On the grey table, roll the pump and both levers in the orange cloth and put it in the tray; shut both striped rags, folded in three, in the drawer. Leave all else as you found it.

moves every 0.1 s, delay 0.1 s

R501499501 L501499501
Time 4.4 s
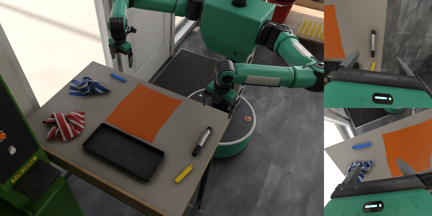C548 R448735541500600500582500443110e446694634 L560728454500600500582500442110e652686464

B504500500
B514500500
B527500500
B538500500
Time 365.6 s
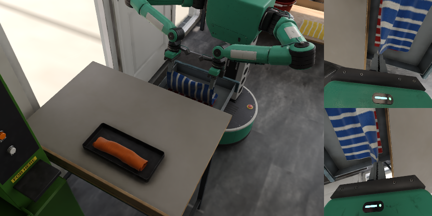C548 R511768561487596475453472416002e457698643 L567769530486596476547528584002e647684495

R500503500496500503500 L500504499496500502500
R499504500496500502500 L500504500496500503500
R500504500496500502500 L500504500496500503500
R500503500497500502500 L500503500497500502500
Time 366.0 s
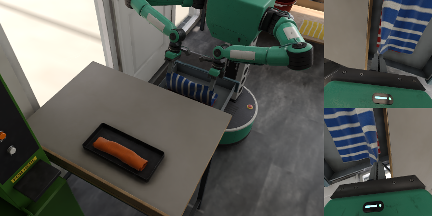C548 R510770560483594470454466418002e457700644 L566771529483594470546535582002e645686495

R501502500497500502500 L500502500497500501500
R501501500
L501500500
hold
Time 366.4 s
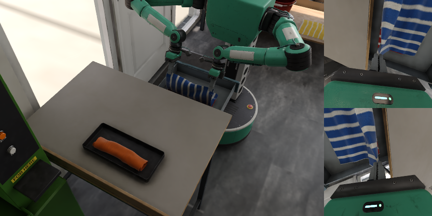C548 R510771560481593467455462419002e457701644 L566772529482593467545538581002e644686495

hold
hold
R501502501 L501501501
R501505502 L501503502
R502507502 L502505502
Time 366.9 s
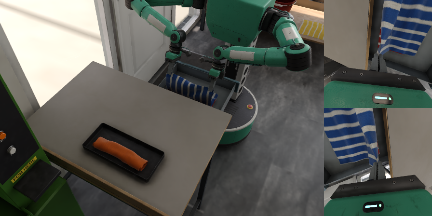C548 R510772560482593467455462419002e457701644 L566773529482593467545538581002e644687495

R502508503 L502506503
R503509505e500503499 L503507504
R504510507 L503507505
R505509507 L504507507
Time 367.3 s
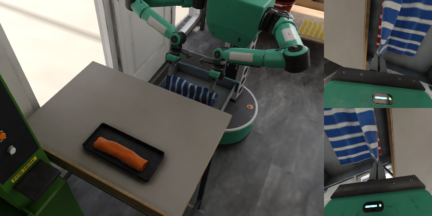C548 R511776562481592467455462419002e457703644 L567776530482593467545538581002e643689494

R505510508 L505507508
R505509508 L505507508
R506509509 L505507508
R506508509 L505507509
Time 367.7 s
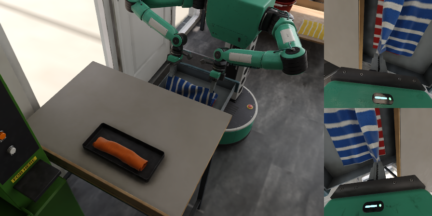C548 R513781565481593467455462419002e457706644 L569780534482593467545538581002e641691494

R505507509 L505506509
R505507509 L505506509
R506507509 L506506509e494503501
R506507509 L506506509
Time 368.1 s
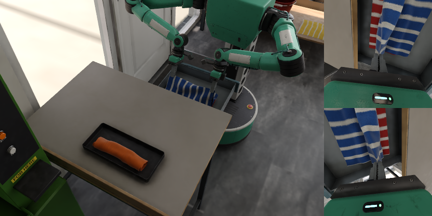C548 R515784569481593467455462419002e456708645 L571782537482593467545538581002e639693494

R505507509 L505506509
R506507509 L505508509
R506507509 L506508509
R506508509e500502499 L506508509
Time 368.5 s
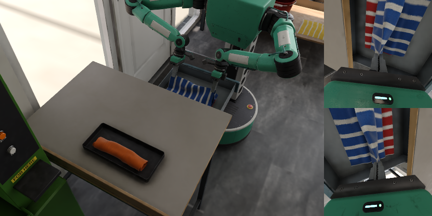C548 R517788573481592467455462419002e456711646 L573786541482593467545538581002e636696494

R506508510e499503501 L506508510
R506507509 L506509510
R506508510 L506509510
R506507509 L505508509
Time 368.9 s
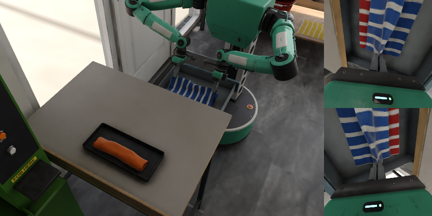C548 R519791577481592467455462419002e456713646 L575790545482593467545538581002e633700495

R506508509 L505509509
R505508509500500500500 L506509509
R505508509 L506509509
R506508509 L506509509
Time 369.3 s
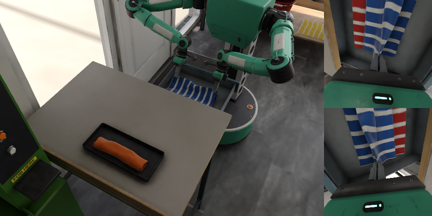C548 R521795580482593467455462419002e457717647 L577794549482593467545538581002e631705495

R506508509 L505509509
R505507509 L505510509e494508501
R505507508 L505509508e494509502
R504505506 L504507506e496507501
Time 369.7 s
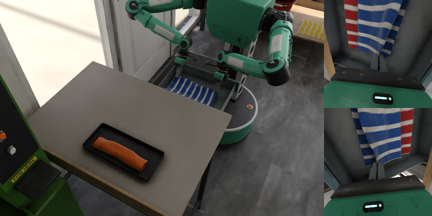C548 R523799584481593467455462419002e457720647 L579799552482593467545538581002e628709496

R504504505 L504505504
L502502503
hold
hold
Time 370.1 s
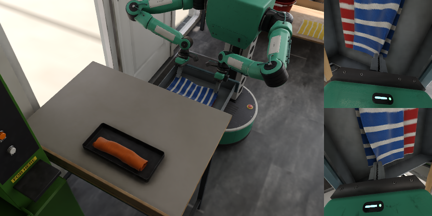C548 R524800585482593467455462419002e457722647 L580800553482593467545538581002e627711496

L501500500
R501499501500500500510 L501500500500500500510
R501499501500500500506 L501499501500500500505
R501499502500500500505 L501499502500500501513
R502499502 L502499502
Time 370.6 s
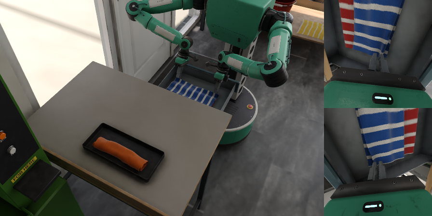C548 R524800585482593467455462419010e457722648 L580800553482593467545538581006e627711496

R502500503500500500509 L502500502500500500510
R502500503e500497499 L502500502
R502499503500500500504 L502499503500500500503
R502499502 L502499502
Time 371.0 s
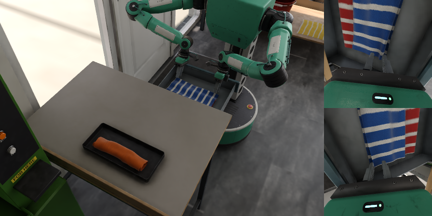C548 R524800587482593467455462419028e457721648 L580800554482593467545538581028e626711496

R502499502 L502500502
R502498501 L502498502501500500500
R502497501501500500500 L502497502
R502494502502500499500 L502494502502500499500
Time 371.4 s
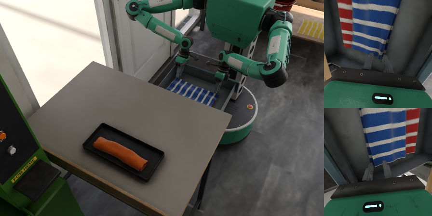C548 R525800587482593468455463419028e457721647 L581800555482593468545537581028e627711496

R502491503503500498500 L502492503503500498500
R502488504504500498500 L503488504504500498500
R503486504504500498500 L504486505504500498500
R504485505505500497500 L504485504505500497500
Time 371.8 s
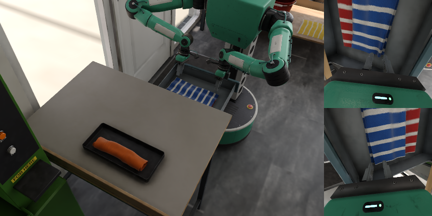C548 R525796588484595472454468417028e457718648 L581796556484595472546532583028e628709496

R504484505506500497500 L503484503505500497500
R504484504506500497500 L504483502506500497500
R505484503506500497500 L506483500506500497500
R508484503507500496500 L508483498507500496500e521481496
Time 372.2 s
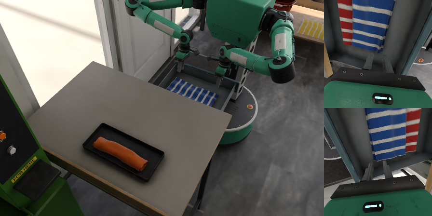C548 R527790590489597480453477415028e456713648 L583789557489597480547523585028e633704495

R509483502508500496500 L510482496507500496500
R509484501508500496500 L511482495507500496500
R510485500507500496500 L511483496507500496500
R509488501506500496500 L510486496505500497500
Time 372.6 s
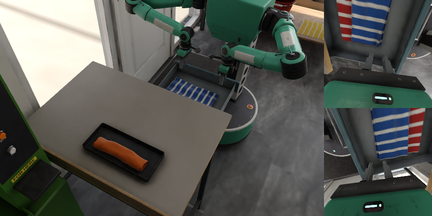C548 R530783591495599491452490413028e456708645 L587782556494599490548511587028e643696493

R506491501505500497500e502490493 L508490497504500498500
R503495501e502494495 L504494499
hold
hold
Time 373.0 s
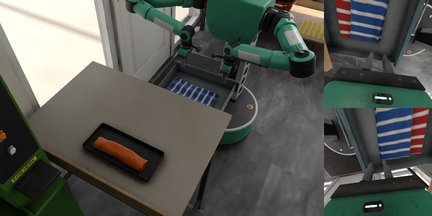C548 R533780591498600497452496413028e457705642 L589778554497600495549506587028e650693493

hold
R509500501501500500500 L508496495501500499503
R517500502503500499500 L515493489501500499506
R525500502504500498500 L521490484501500499500
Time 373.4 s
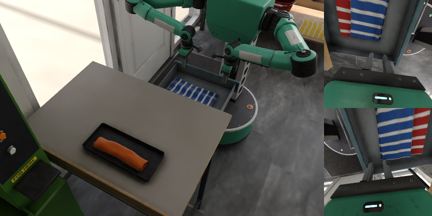C548 R536780591499600499452498412028e458705638 L592777552498600496548505587034e656693493

R530500502504500498500 L525488482502500499503
R532501503504499498500 L527486480502500499500e550492507
R533501504504499497500 L527486479502500499503
R532501504503500498500 L526486479501500499500
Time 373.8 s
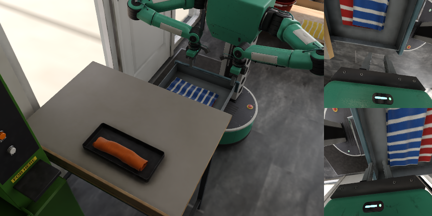C548 R547780592502600504452504412028e462707628 L601772545499600499549502587040e672691494

R530502504503500498500e516505468 L525487480501500499503
R528503505 L523489481500500499500
R526503506502500499500 L521489483500500499504
R525504506502500499500 L520489484
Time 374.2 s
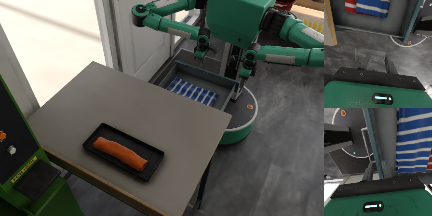C548 R561782594504600508453509412028e470711611 L613767535500600500549500587047e697691501

R525505506501499499500 L519489483
R524507507501499499500 L519490483
R522508507 L518491484499500500503
R517508506 L515492486
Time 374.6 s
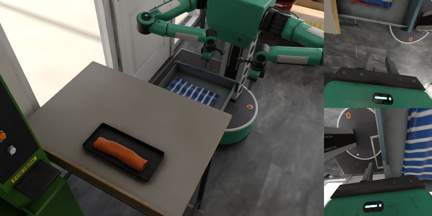C548 R572785597505599510454512412028e478716601 L621763528499600500549500587050e711694508

R511508506500500499500 L513492487
R505511506499500499500 L512493488
R502513506498500500500 L511494489
R500514505497500502500e505506496 L510494490
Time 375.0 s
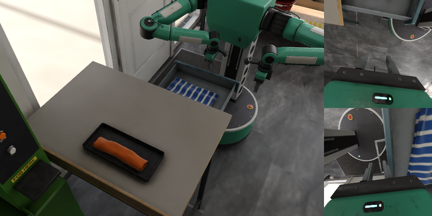C548 R575789598506599510453511412028e480720599 L626760523499600500549500587050e717696512

R499516505496500503500 L510494491e509502508
R498516504496500502500 L508496493e506500506
R498515504496500502500 L505497496
R497515503496500502500
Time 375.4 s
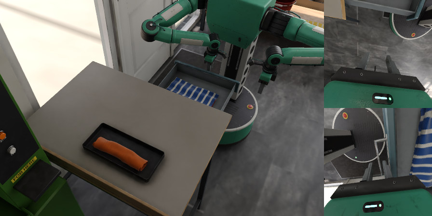C548 R574797600502600504453504412028e482725597 L630759519499600500549500587050e723698517

R497514502497500502500
R497514502497500502500 L500499501
R497513502497500502500
R497512502497500501500
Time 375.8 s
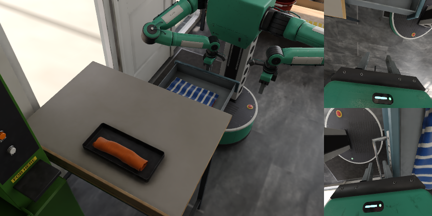C548 R573803600499600499453499412028e483729598 L630758518499600500549500587050e723698517

R497511502497500501500
R498509502497500501500
R498507501
R499504501
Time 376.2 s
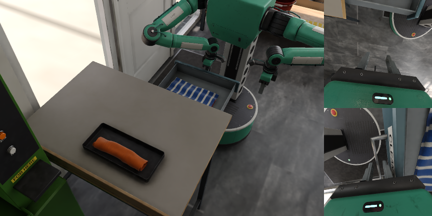C548 R572807600498600496453495412028e483732599 L630758519499600500549500587050e723698517

hold
hold
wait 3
R499499501 L498499502
hold
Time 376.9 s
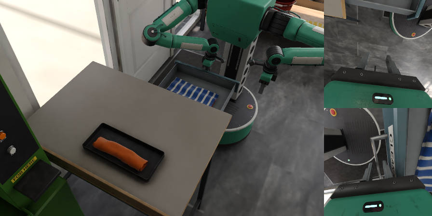C548 R572807601498600496453495412028e483732599 L630758519499600500549500587050e723698517

hold
hold
R500500501500500500472
hold
hold
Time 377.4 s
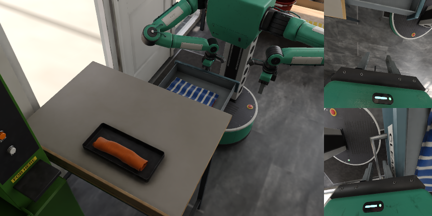C548 R572808601498600496453495412012e483732599 L629758519499600500549500587050e722698516

R499499500499500501500
hold
hold
hold
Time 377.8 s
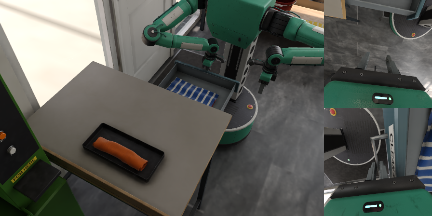C548 R572808601497600496454495412012e483732599 L629758519499600500549500587050e722698516

R498499499
R498499497
R497499496
R496499494498500501500
R495499492
R494499491497500501500
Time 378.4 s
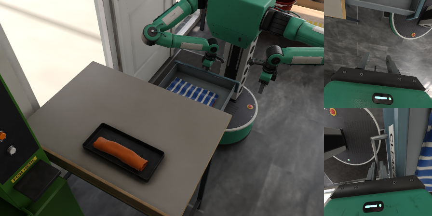C548 R572807600497600496454495412012e483732599 L629758519499600500549500587050e722698516

R494499490497500502500
R493499489496500502500
R492499487496500502500
R492499486496500502500e497491499
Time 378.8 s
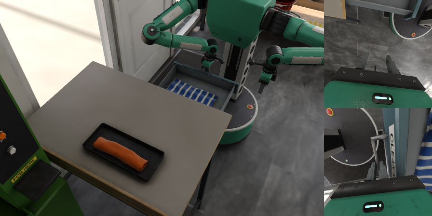C548 R570807597496600494454493412012e482731599 L629758519499600500549500587050e722698516

R491499486496500502500e500490498
R491499485496500502500
R490499484495500503500
R490500483495500503500
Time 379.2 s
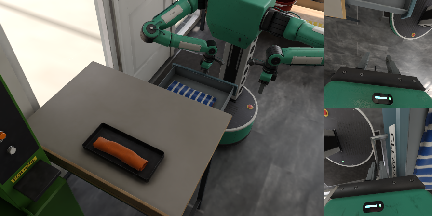C548 R568807593495599491454489412012e481728599 L629758519499600500549500587050e722698516

R490500483495500503500
R489500481495500503500
R488500480495501503500
R488500480495501503500
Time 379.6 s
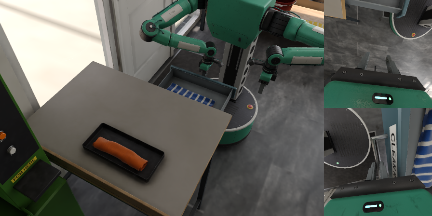C548 R565807586492599486454484412012e480726600 L629758519499600500549500587050e722698516

R488500480494500503500
R488500480494500503500
R488500480495500503500
R488500480495500503500
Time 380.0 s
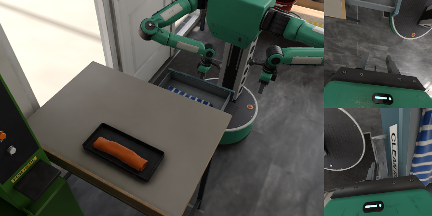C548 R561807580490598481455479413012e479724600 L629758519499600500549500587050e722698516

R488500480495500503500e499492499
R488500480494500503500
R488500480494500503500
R488500480495500503500
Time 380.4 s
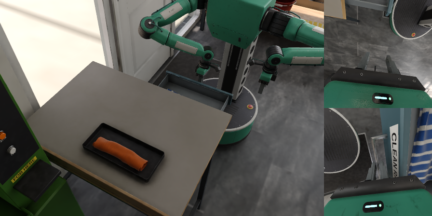C548 R557807573487596476455473415012e479721600 L629758519499600500549500587050e722698516

R488499480495500503500
R488499480495500503500
R488499479494500503500
R488499480494500503500
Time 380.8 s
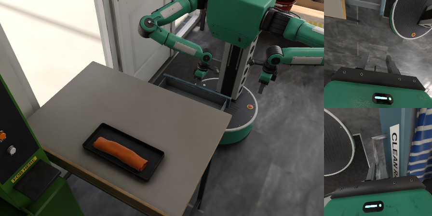C548 R554807566485595472456468416012e478720601 L629758519499600500549500587050e722698516

R488499481495500503500e502495498
R488499480495500503500e501494498
R488499480495500503500
R488499481495500503500
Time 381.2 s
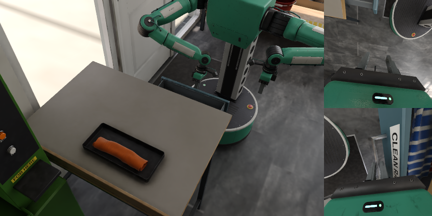C548 R550807558482593467457462418012e478718600 L629758519499600500549500587050e722698516

R488499481494500503500
R488499481494500503500
R489499481495500503500
R489499482496500503500
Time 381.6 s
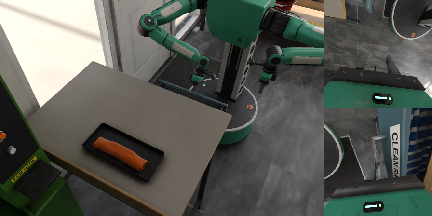C548 R546807552479590462458457420012e478718601 L629758519499600500549500587050e722698516

R490499483495500503500
R490499484
R490499485496500502500
R490499484495500502500e502498498
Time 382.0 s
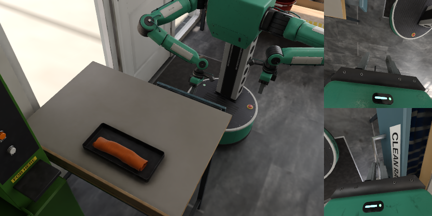C548 R544807547478589459459453422012e478717600 L629758519499600500549500587050e722698516

R490499485495500503500
R491499486
R492499487496500502500
R492499489
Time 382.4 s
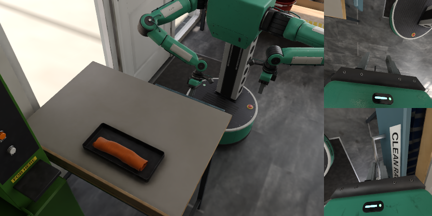C548 R541807542476586456460450423012e478717600 L629758519499600500549500587050e722698516

R494499491497500502500
R495499493
R496499495
hold
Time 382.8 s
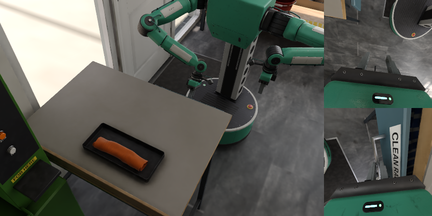C548 R540807541475586455460449424012e478717600 L629758519499600500549500587050e722698516

hold
R495499494
R494499492497500502500
R493499490
R493499490496500502500
R492499489
